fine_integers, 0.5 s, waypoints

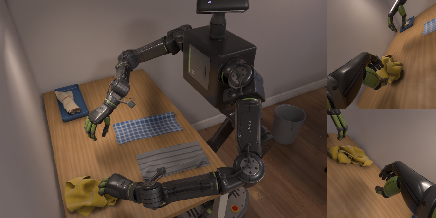R 549 -49 899, 25 8 -96, 91 33 26, 29, tips 15 25 124, 21 70 126, 4 69 126, -13 69 122, -28 72 109. L 568 220 857, 24 -37 -89, -50 74 -45, 35, tips 15 -22 124, 21 -72 125, 4 -72 125, -13 -72 121, -28 -74 109. Base. Camera 633 844 1672, -32 -73 -60, -91 42 -4
54926,-4946,89864,17045,24268,3209,2949,1491,2477,12435,2105,6964,12557,395,6887,12564,-1301,6944,12206,-2768,7166,10941,56828,22022,85686,-8619,28101,-6668,3522,1499,-2176,12445,2137,-7174,12515,399,-7222,12529,-1291,-7246,12119,-2783,-7411,10880,0,0,0

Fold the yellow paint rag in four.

54929,-4974,89859,17049,24276,3211,2967,1502,2456,12437,2102,6969,12555,397,6893,12561,-1299,6949,12203,-2763,7184,10942,57218,22150,80286,-9295,29837,-1357,3586,1503,-2132,12449,2134,-7199,12506,402,-7255,12522,-1288,-7299,12154,-2774,-7464,10871,-3,-8,-1
